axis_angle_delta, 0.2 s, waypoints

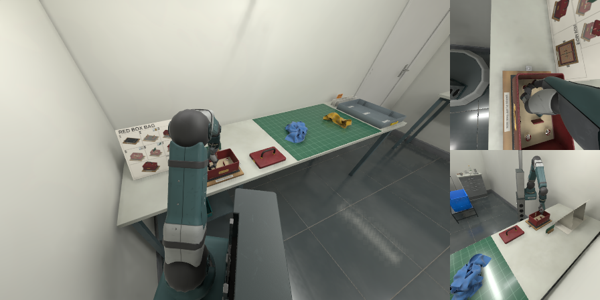R 51 -476 96, -58 15 -80, 77 -20 -60, 0, tips 33 78 95, 29 110 121, 5 41 64. Base. Head -83 41. Camera -50 90 723, 9 -75 -66, -99 -12 0

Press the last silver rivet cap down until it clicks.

position: 0.0 0.0 -0.2; thumb: 0.1 0.0 0.0; index: 0.0 0.0 0.0; middle: 0.0 0.0 0.0
base: 0.0 0.0 0.0
